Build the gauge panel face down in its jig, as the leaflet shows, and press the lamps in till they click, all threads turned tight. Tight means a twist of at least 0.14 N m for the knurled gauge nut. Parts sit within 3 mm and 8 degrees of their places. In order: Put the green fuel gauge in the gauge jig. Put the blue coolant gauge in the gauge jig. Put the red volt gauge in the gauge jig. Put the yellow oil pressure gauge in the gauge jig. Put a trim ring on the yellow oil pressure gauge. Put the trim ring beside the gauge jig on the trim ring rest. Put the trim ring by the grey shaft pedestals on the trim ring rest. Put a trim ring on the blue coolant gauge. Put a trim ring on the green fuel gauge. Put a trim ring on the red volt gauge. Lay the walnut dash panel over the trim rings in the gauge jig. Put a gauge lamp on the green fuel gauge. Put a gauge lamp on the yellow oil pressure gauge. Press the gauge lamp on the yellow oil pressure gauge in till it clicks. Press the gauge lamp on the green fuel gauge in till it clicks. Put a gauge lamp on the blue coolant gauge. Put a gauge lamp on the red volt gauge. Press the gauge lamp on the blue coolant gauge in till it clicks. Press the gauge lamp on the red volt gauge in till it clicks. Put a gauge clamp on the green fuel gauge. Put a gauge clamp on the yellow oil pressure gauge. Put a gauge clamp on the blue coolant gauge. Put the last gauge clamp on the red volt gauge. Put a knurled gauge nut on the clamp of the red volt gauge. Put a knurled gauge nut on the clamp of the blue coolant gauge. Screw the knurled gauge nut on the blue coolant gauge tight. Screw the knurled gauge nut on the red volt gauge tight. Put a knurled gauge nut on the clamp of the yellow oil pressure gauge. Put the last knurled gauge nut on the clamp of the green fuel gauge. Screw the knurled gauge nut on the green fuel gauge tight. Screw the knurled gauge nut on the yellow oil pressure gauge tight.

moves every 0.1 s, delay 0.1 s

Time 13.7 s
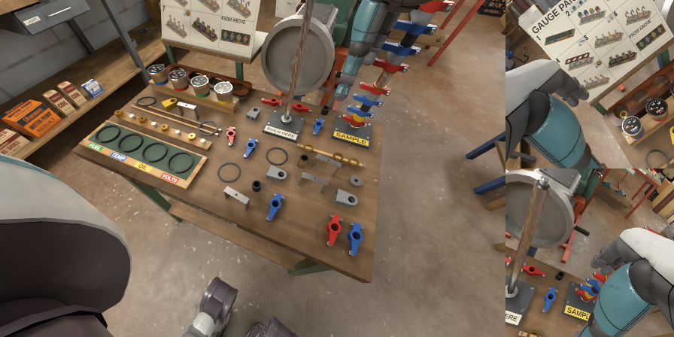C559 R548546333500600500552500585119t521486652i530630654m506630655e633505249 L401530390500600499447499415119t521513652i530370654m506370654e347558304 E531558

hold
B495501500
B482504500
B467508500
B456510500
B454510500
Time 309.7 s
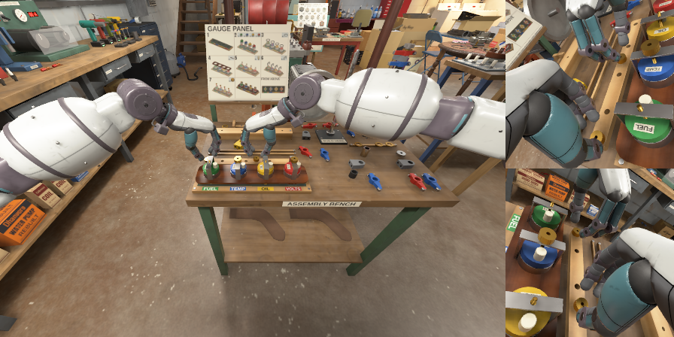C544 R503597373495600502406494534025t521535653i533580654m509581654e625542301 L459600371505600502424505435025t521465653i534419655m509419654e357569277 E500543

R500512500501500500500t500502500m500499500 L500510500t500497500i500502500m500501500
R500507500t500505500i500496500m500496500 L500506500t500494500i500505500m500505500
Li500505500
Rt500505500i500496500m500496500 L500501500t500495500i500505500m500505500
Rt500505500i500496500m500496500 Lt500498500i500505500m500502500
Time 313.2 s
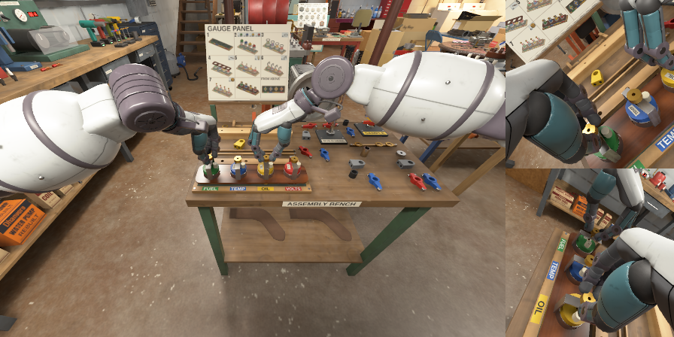C544 R510583352494600501402494517012t522543653i533574654m509575654e636537291 L467585351502600504475504403012t521458653i533427654m509424654e357563280 E500543

R500502500 L500503500
hold
hold
R499502499499514500500 L500501500500514500500
R499502499499528500500t501509498i500495499m500496499e509485491 L499501500500528500500t499490497e485489485
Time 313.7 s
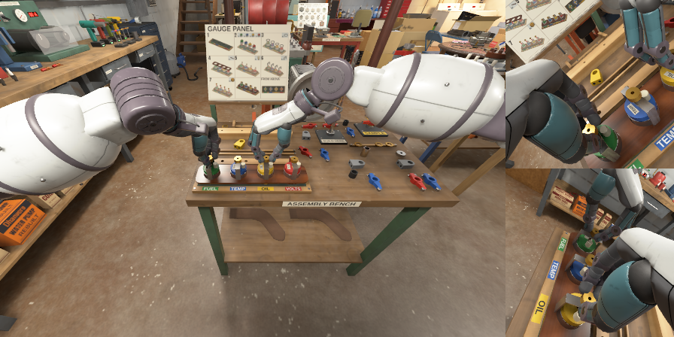C544 R510584352494600501402494518011t522543653i533574654m509574654e636537291 L467586351502600504473504404012t521458653i533427654m509424654e357564280 E500543

R499501499500534500500 L498501500500534500500
R499501499500535500500e505494495 L499501500500535500500m500505498
R499501499500535500500m499495498 L499502501499536499500
R499502499500536500500 L499502501499536499500
R499501499501538500500 L499502501499538499500
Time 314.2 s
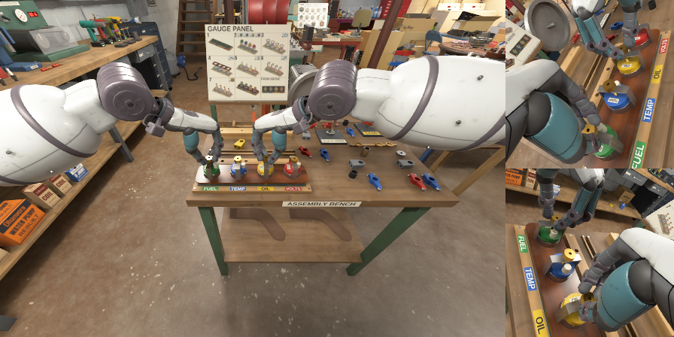C544 R510584352496600503435495576011t521543653i534573654m508574654e638533289 L466586351504600502419505442011t521457653i533427654m509424654e352560274 E500543

R499501499501540499500 L500502501499541500500
R499501500500543499500e473496525 L500502502499543500500
R499501500500548499500 L500502502499547500500e529513530
R498501500500549499500t502506498i499496498m500497498e454495536 L500502502499548500500t500493498i500503499m500504499
R499501501501536499500t500502500i499499500m500499500 L501502501499537500500t500498500i500501500m500501500
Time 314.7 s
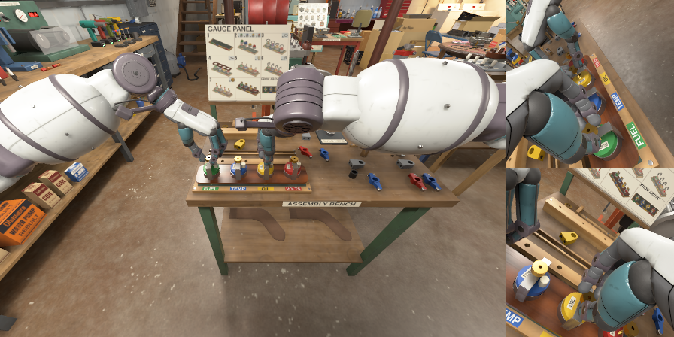C544 R510584352498600505500495600010t521544653i534574655m508574654e628532299 L466586352506600499401506508011t521457653i533427654m509425654e360563283 E500543

R500501501501521499500t499500500i500501500m500501500 L501501501499522500500t500501500i500499500m500499500
R500501500500512499500t500500499 L501501499499511501500
R500501500500507499500t500500499i500501500m500502500 L501502499500506501500i500499500m500498500
R500501500500505499500t500499500i500501500 L500501500500505501500t500500499i500498500
R500500500500505499500t500498500i500503500m500503500 L500501501500504501500t500501500i500497500m500498500
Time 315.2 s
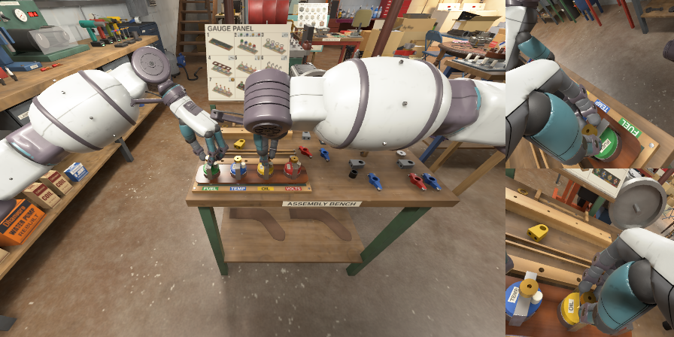C544 R510584352500600506532495595015t520541653i534576655m508576654e616532307 L466586351506600497408507540016t521460653i534426654m509423654e369565291 E500543

Rm500501500e495496503 L500500500500503501500t500501500i500498500m500498500
Lm500499500
Rt501499500 Li500499500m500501500
Ri499500500 Lt500501500
R500499500500496500500t501499500 L501499500500496500500i500499500
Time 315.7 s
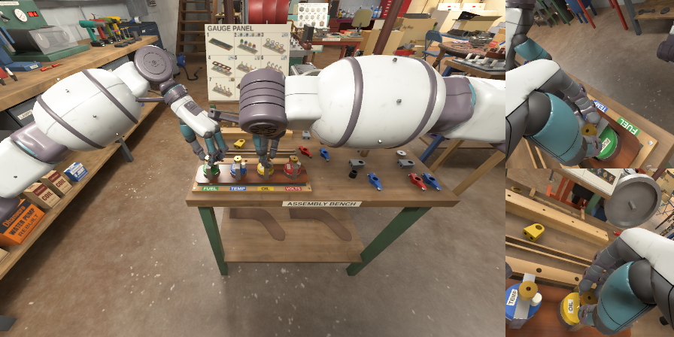C544 R509584352501600505534494594018t521539653i534578655m508577654e615531308 L466586351505600497409506542018t521461653i534423654m509422654e370565292 E500543

R500493501500478500500m501501501 L501493500499477500500i500499500
R501487500500459500500i500499500e542494471 L501487500500457500500e468491471
R502488499500452500500e547497465 L500487498501450499500e463488465
R502493498500454501500e542501466 L501493497501451499500e468489468
R502499500500456502500e534499470 L500500499500454499500e476492474
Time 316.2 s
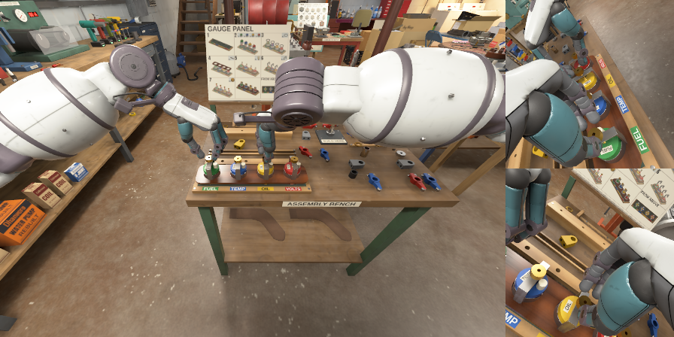C543 R510580352500600505472495596019t521539653i534577655m509578655e631530296 L467582352505600499403504477019t521462653i534422654m509422654e357561281 E500543

R502500503500459502500 L500501501501458499500
R502500502500462502500e518500483 L500500500501461499500e491500488
R501500500500464501500 L500499499501462499500
R501499501500464502500 L500499500501462499500
R500500502499465502500 L500499501501463500500
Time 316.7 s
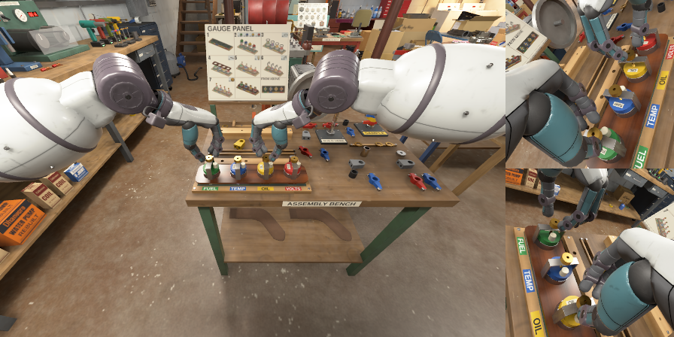C544 R510580352496600504417495556019t521539653i534577655m509578655e639530289 L467582351504600502441504419019t521462653i534422654m509422654e353560276 E500543

R500500503499465501500e494518507 L501500501501463500500
R500500502500463500500e485527514 L501500500500461501500
R500501502499460500500 L501500500500458501500
R500501501499461500500 L502499500500459501500
R500500501499468500500 L502502500501467501500
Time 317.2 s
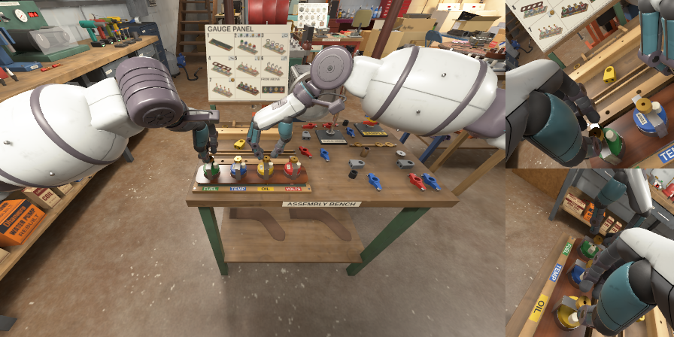C544 R510580352494600500400494492019t521538653i534577655m509578655e631541295 L467583351502600503507503400019t521462653i534422654m509422654e364563287 E500543

R499500501499476500500e482504515 L501503500500475501500
R499500500499480500500 L500504499500479501500e521503518
R499499500500481500500 L501504499500480501500e519498517
R500499500500481499500 L502505500500480502500e514478518
R500503501500475499500 L501504501499483502500e506463516
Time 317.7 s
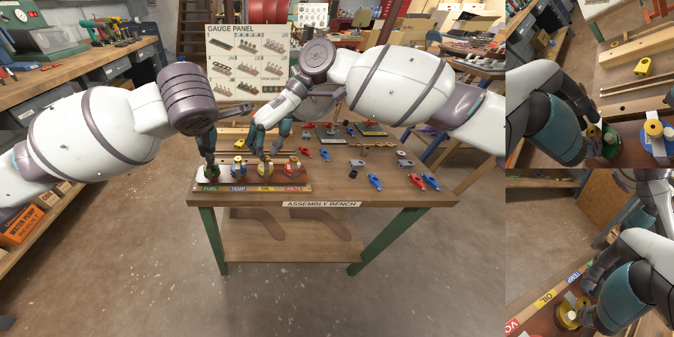C544 R510580353494600498409494458019t521538653i534577655m509578655e625543301 L467585351500600503542503409019t521462653i534422654m509422654e373565295 E500543

R499508501500461499500 L499501501500490501500e502472509
R498511501500459499500t500502501i500497500m500496500 L499500500500497500500t500497500i500502500m500502500
R497506501500476499500t500504501i500495500m500494500 L499500501500502500500t500495500i500504500m500504500e496492499
R499502500500495499500t500504500i500495500m500494500 L500500500500505500500i500504500m500504500e493489497
R502499499500505499500t500501500i500499500m500494500 L501499499500506500500t501500500i500505500m500504500
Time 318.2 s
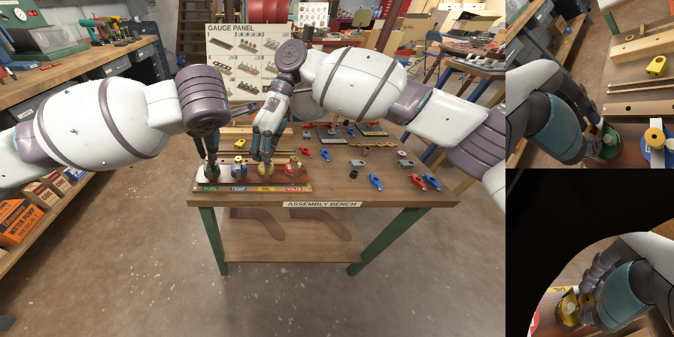C544 R510583353496600496440494420014t521540654i534575655m509574655e610545310 L467585351498600503551504414014t521460654i534425655m509426654e373552298 E500543

R501500500500508499500t500506498i499498499m500498498 L500500499500507500500i500501500m500501500
R500500500500509499500t501510497i499496498m499496497 L499500500500509500500t501495499i500502499
R501501500500517500500t502513496i499494498m499495496 L500500500500517500500t500490498i499502499m500502499
R502500499500535500500t501509498i499496499m500496498e535498478 L500500500499535500500i499503499e467495470
R501500498500549500500 L499500500500549500500t500491497i499503499m500503498
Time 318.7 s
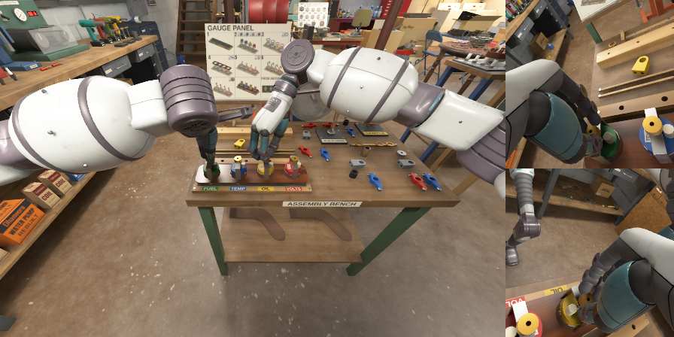C544 R510583353496600497424495435011t521542653i534574654m509573654e614545307 L467585351499600503531504405012t522458653i534426654m509426654e369551295 E500543

R501500497500551501500t502508498i499495499e547491467 L498500499500551499500t500490497i499504499m500504498e458495455
R500501498500548502500t503509497m499495498 L498501500500548498500
R500500499500544502500t503510497 L499501501500544498500i499505498m500505498
R500500498500539502500e525485478 L499501501500540498500
R500500498501536501500i499495498 L499501501500537498500
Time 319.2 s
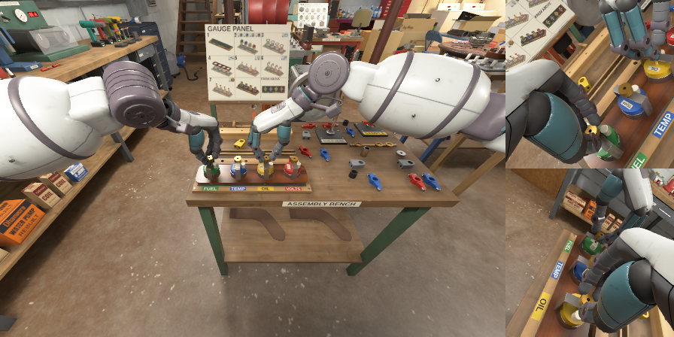C544 R510583352495600500401495514010t520542653i534573655m508573654e634540293 L467585351502600503449503414011t521457653i533427654m509426654e352549277 E500543

R500500498501535501500 L500501501500535498500
R499500498501535501500e507497494 L500501501500535499500e502501502
R499500499500536501500 L500501501499536500500
R499501499500536500500 L501501500499536500500e511503514
R498500499501538500500 L501501500499538500500e515503519
